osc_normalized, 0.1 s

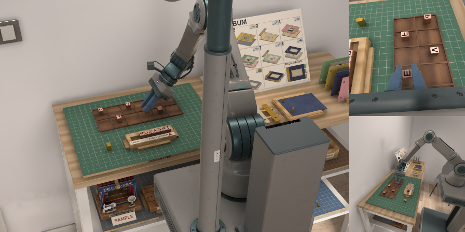R 600 118 879, -1 65 -76, 100 1 0, 19. Base. Camera -822 492 1932, 76 -26 -60, -33 -94 -1

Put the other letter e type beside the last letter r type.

[-0.048, 0.024, 0.048, 0.000, 0.000, 0.000, 1.00, 0.000, 0.000, 0.000]
